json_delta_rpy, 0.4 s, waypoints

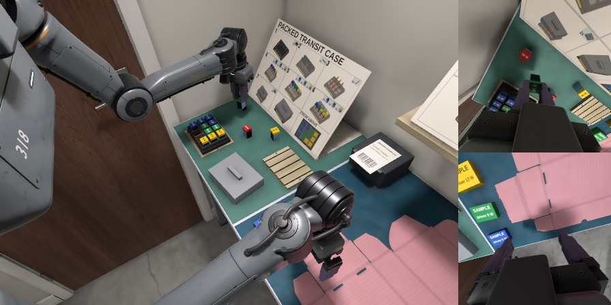R 414 -168 134, 0 0 -100, 0 -100 0, 94. L 501 414 107, 0 1 -100, 54 -84 0, 23. Base. Camera 239 -351 739, 15 64 -75, 92 -37 -13

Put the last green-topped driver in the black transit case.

{"right": {"position": {"x": -0.4, "y": 0.1, "z": -0.1}}, "left": {"position": {"x": -93.2, "y": -5.8, "z": 0.0}, "rotation": {"roll": -0.2, "pitch": 0.1, "yaw": 32.5}, "grip": 0.18}, "base": {"forward": -0.1, "left": -0.2, "turn_left": 0.0}}
